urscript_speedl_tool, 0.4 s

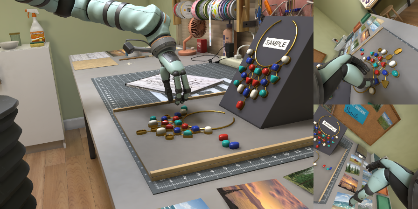R 23 -39 451, 0 100 0, 100 0 -10, 81, tips 13 -10 103, 18 89 104, 3 90 105. L 28 222 741, 0 100 0, -54 0 84, 21, tips 13 -22 105, 18 -56 106, 3 -56 105. Camera 286, -2 30 95, 100 7 0

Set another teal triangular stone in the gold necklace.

speedl(in_tool([0.000, 0.000, 0.000, 0.00, 0.00, 0.00]), a=5) # right
rq_move(0) # right
set_thumb([0.000, 0.000, 0.000]) # right
set_index([0.000, 0.000, 0.000]) # right
set_middle([0.000, 0.000, 0.000]) # right
speedl(in_tool([-0.118, 0.078, 0.023, -0.01, 0.01, -0.39]), a=5) # left
rq_move(187) # left
set_thumb([0.000, 0.000, 0.000]) # left
set_index([0.000, 0.000, 0.000]) # left
set_middle([0.000, 0.000, 0.000]) # left
